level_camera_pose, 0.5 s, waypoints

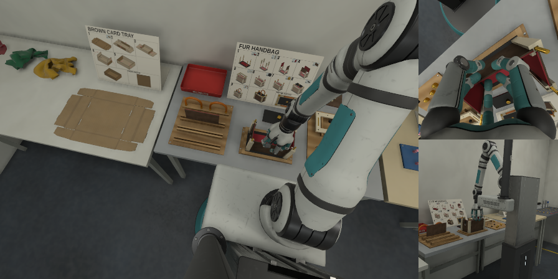R 289 813 318, -7 99 -11, 21 12 97, 32, tips 0 -24 146, 23 -7 146, 14 20 147, -14 19 146, -23 -7 147. Base. Camera 938, 0 92 39, 100 0 0
R572703330493599489521512597032t500500500i500500500m500500500r500500500l500500500 B500500500

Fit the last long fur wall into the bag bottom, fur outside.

R565691335493599491489509599043t500494500i505498501m503504500r496505500l494498500
